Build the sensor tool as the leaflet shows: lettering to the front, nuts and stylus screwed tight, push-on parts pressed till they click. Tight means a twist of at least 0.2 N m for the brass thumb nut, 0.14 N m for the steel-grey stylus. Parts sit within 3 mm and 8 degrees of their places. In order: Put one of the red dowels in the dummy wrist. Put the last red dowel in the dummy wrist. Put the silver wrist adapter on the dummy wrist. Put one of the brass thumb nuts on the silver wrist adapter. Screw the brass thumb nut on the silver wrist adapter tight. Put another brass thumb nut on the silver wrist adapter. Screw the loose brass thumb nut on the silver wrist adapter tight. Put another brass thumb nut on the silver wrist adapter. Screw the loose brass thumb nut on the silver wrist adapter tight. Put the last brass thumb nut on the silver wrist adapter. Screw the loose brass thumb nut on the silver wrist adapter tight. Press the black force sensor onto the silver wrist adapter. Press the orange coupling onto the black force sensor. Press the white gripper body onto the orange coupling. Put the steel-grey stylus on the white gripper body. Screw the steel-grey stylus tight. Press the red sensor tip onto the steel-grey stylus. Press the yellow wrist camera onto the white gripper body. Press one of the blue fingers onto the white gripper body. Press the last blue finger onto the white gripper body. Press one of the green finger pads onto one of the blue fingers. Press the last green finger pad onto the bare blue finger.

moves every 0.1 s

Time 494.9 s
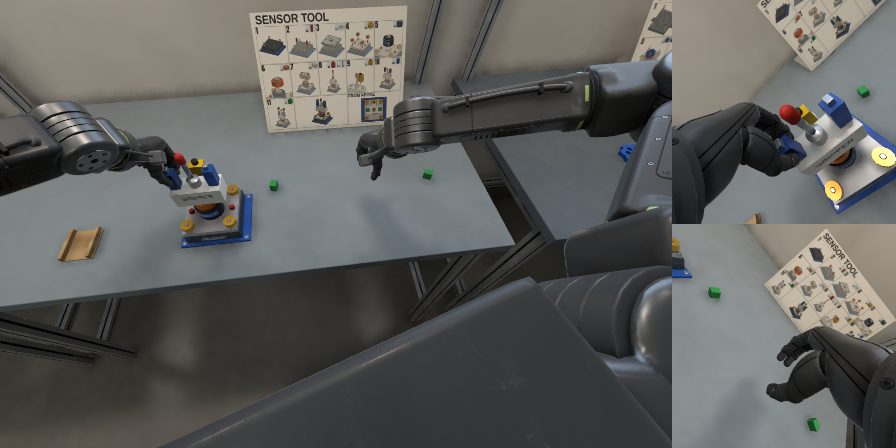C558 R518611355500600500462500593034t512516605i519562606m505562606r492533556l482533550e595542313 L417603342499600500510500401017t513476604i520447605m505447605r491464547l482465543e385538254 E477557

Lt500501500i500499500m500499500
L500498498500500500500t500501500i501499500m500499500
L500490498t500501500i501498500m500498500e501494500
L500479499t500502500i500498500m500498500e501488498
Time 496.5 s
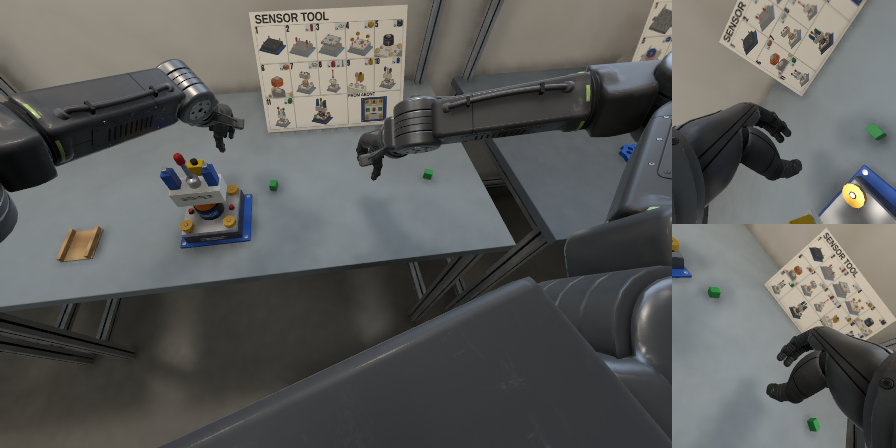C558 R518611355500600500462500593034t512516605i519562606m505562606r492533556l482533550e595542313 L439608372480598500494499400034t513484604i520438605m505438606r492466555l482467549e415543281 E477557

L559549494502507507500
L556549488502506506500
L544545486501504505500
L532538487501503503500e519528505
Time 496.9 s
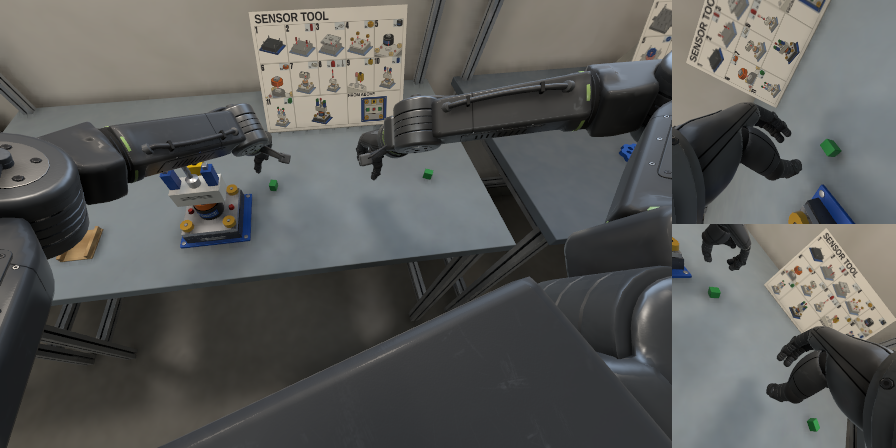C558 R518611355500600500462500593034t512516605i519562606m505562606r492533556l482533550e595542313 L454622370474597502489500401034t513484604i520438605m505438606r492466555l482467550e426550286 E477557

L518525491
hold
hold
hold
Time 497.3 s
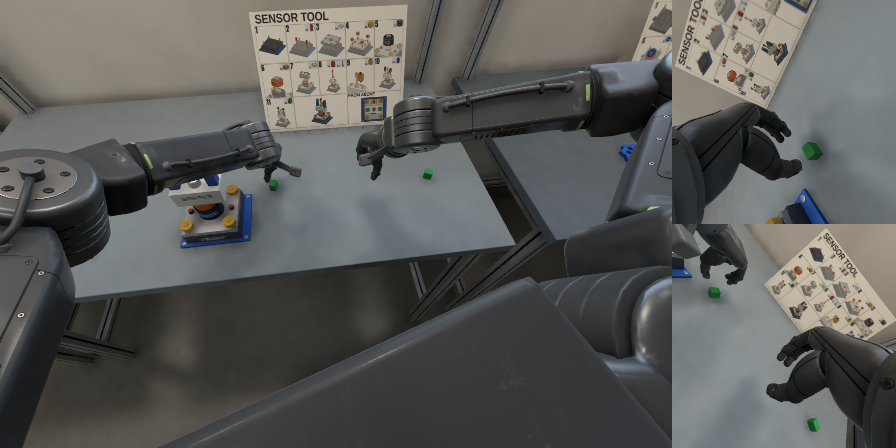C558 R517611355500600500462500593034t512516605i519562606m505562606r492533556l482533550e595542313 L458628369473596503488500401034t513484604i520438605m505438606r492466555l482467550e428555286 E477557

L500500498
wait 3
Li500498500m500501499
Lt500506501i499492501m500508496
Lt499516501i496482501m499519483
Lt500523500i495479500m500524467
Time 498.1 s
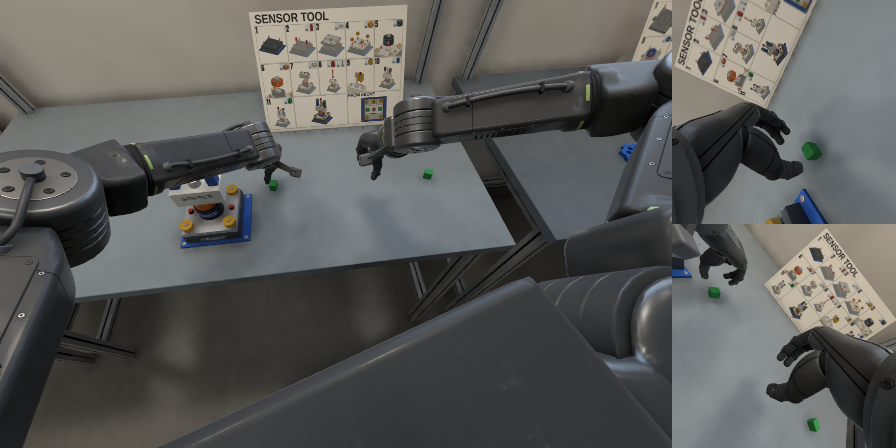C558 R517611355500600500462500593034t512516605i519562606m505562606r492533556l482533550e595542313 L458628369473596503488500401039t513489605i519430607m505446600r492466555l482467550e428556286 E477557

Lt500521498i495481497m500517462
Li496489497m501507474
Lm501502491
Lm500500497
